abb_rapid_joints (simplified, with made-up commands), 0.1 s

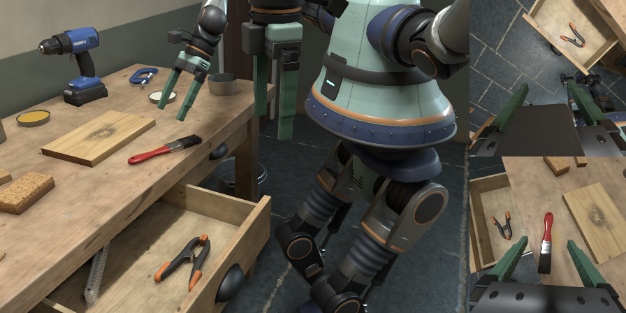R joints 120 28 -124 109 -106 46 70, 523 -75 267, 54 19 -82, 35 -94 0, 80. L joints -33 132 41 87 124 -92 24, 442 339 405, 0 0 -100, 0 -100 0, 80. Torso joints 340. Camera 658 835 644, -27 -83 -49, -95 31 -1
T_ROB_R: MoveAbsJ [119.9,27.9,-124.4,109.1,-105.8,46.3,69.6], v10, fine, tool0;
T_ROB_R: g_MoveTo 80.0;
T_ROB_L: MoveAbsJ [-32.8,132.3,41.4,87.4,124.3,-91.8,24.3], v10, fine, tool0;
T_ROB_L: g_MoveTo 80.0;
Set_torso [340.2];

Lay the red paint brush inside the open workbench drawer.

T_ROB_R: MoveAbsJ [118.0,26.9,-124.7,107.2,-106.9,45.5,69.7], v80, fine, tool0;
T_ROB_R: g_MoveTo 50.0;
T_ROB_L: MoveAbsJ [-32.9,132.3,41.5,87.3,124.4,-91.8,24.3], v10, fine, tool0;
